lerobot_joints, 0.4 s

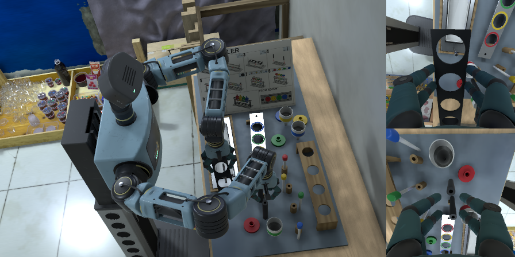R joints 104 30 -116 97 -80 70 57, 477 -111 159, 0 0 -100, -100 -9 0, 32, tips 19 -24 131, 19 24 131, -19 24 131, -19 -24 131. L joints 97 19 -95 118 -87 84 109, 328 -7 209, 1 -1 -100, 98 18 1, 52, tips 18 34 131, 19 -34 131, -19 -34 131, -19 34 131. Torso joints 741. Base. Camera 433 -915 1601, -12 61 -79, 99 1 -14
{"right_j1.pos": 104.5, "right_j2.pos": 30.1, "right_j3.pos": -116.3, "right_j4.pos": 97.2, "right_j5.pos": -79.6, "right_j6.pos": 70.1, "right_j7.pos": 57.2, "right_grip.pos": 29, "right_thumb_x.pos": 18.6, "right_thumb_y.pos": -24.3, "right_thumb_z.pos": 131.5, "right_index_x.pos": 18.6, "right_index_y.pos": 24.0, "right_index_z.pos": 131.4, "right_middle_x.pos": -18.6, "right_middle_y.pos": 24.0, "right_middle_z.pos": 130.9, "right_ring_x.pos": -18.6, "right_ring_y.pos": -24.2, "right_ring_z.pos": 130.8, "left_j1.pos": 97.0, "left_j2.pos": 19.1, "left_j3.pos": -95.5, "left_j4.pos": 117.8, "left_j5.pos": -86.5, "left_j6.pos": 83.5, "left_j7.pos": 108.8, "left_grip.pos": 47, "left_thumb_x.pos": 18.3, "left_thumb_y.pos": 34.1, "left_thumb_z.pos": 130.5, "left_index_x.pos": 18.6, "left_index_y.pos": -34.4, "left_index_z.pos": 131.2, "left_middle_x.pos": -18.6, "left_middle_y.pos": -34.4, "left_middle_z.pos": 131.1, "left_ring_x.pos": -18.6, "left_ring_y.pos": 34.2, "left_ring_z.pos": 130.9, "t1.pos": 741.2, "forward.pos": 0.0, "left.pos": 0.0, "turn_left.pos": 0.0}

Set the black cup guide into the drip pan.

{"right_j1.pos": 103.6, "right_j2.pos": 30.2, "right_j3.pos": -116.7, "right_j4.pos": 97.2, "right_j5.pos": -80.4, "right_j6.pos": 68.9, "right_j7.pos": 57.4, "right_grip.pos": 29, "right_thumb_x.pos": 18.6, "right_thumb_y.pos": -24.4, "right_thumb_z.pos": 131.4, "right_index_x.pos": 18.6, "right_index_y.pos": 24.1, "right_index_z.pos": 131.4, "right_middle_x.pos": -18.6, "right_middle_y.pos": 24.5, "right_middle_z.pos": 130.9, "right_ring_x.pos": -18.6, "right_ring_y.pos": -24.3, "right_ring_z.pos": 130.8, "left_j1.pos": 98.9, "left_j2.pos": 46.7, "left_j3.pos": -97.4, "left_j4.pos": 134.6, "left_j5.pos": -86.7, "left_j6.pos": 84.8, "left_j7.pos": 94.9, "left_grip.pos": 33, "left_thumb_x.pos": 18.3, "left_thumb_y.pos": 21.4, "left_thumb_z.pos": 128.2, "left_index_x.pos": 18.6, "left_index_y.pos": -13.1, "left_index_z.pos": 126.3, "left_middle_x.pos": -18.6, "left_middle_y.pos": -12.9, "left_middle_z.pos": 126.3, "left_ring_x.pos": -18.6, "left_ring_y.pos": 12.7, "left_ring_z.pos": 126.0, "t1.pos": 741.2, "forward.pos": 0.0, "left.pos": -0.1, "turn_left.pos": 0.0}
